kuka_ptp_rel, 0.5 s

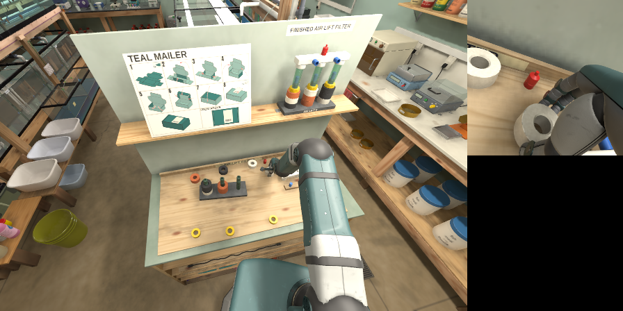R joints -10 70 86 -17 15, 689 132 918, 6 17 -98, 100 -4 5, 47, tips 15 15 125, 21 77 125, 3 77 125. Torso joints 859. Base. Head 14 49. Camera 16 191 1808, 63 15 -76, 23 -97 0

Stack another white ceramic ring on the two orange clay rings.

PTP_REL {A1 -6.35, A2 -13.46, A3 13.57, A4 -0.30, A5 -0.17}
GRIP(31.9)
SET_thumb({thumb_x -0.8, thumb_y -3.9, thumb_z 2.0})
SET_index({index_x -0.1, index_y 2.5, index_z 1.0})
SET_middle({middle_x 0.3, middle_y 1.5, middle_z 0.9})
